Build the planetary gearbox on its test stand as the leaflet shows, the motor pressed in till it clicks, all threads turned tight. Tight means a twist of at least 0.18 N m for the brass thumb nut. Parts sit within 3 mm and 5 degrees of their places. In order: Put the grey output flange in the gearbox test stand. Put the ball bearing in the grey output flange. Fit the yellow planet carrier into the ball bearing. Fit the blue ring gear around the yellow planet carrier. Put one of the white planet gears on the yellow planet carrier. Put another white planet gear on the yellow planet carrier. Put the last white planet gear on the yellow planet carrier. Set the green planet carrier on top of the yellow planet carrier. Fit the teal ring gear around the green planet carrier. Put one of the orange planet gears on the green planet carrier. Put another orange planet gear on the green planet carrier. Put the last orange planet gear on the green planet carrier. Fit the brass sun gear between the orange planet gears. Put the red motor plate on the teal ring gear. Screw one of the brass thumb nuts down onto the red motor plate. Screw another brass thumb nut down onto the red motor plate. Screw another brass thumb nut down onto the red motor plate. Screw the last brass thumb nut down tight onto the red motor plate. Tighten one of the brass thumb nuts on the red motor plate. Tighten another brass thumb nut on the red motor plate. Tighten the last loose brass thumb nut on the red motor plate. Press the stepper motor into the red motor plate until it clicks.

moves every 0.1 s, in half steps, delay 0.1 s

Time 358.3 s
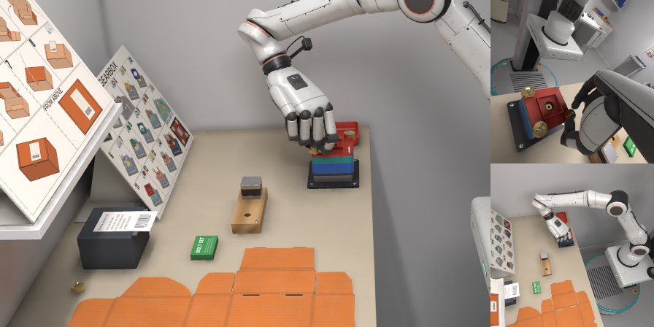C526 R523695660502600496556495417014t525541655i525590657m509562594r486558583l468559575e581603633

R502492499m499500508r500499505
R502484499m499499506r500500503l501500502
R498478494500494500500m500500503r500500503
R493478488498484501500m500500502r500500503l500500502
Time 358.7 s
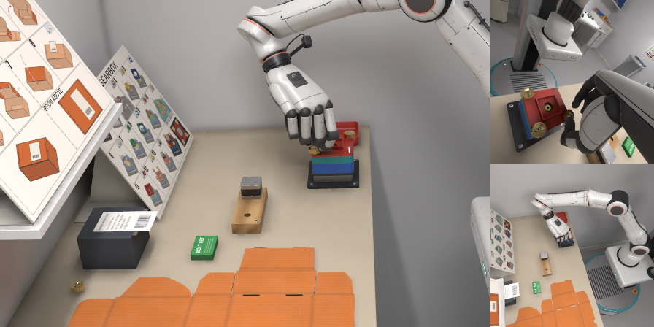C526 R523693660502600496556495418014t525542655i525592657m509562604r486557591l469556580e581603632

R484484479498468504500r500500503l500500502
R477492470498452504500l500500502
R467498460495434504500
R460500450492420503500l501499502
